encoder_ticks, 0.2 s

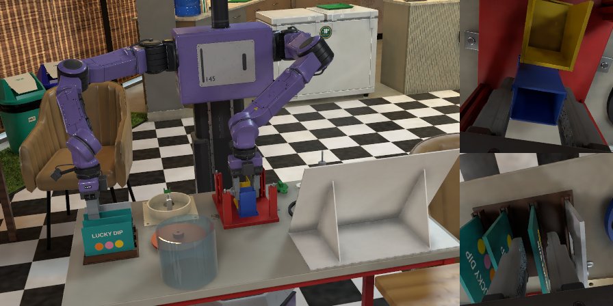R joints 89 68 68 80 -66 -76 -56, 524 -473 92, 5 0 -100, -100 1 -5, 26. L joints 97 2 56 79 -56 -69 88, 488 -28 81, 0 0 -100, 1 100 0, 49. Torso joints 785. Base. Camera 1896 -327 770, -92 17 -36, 20 98 -5
3059,2820,2825,2956,1302,1179,1409,26,3147,2076,2682,2942,1408,1267,3051,49,785,0,0,2048

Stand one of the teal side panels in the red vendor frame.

3057,2819,2824,2956,1300,1183,1409,0,3147,2075,2681,2940,1407,1268,3050,39,785,0,0,2048
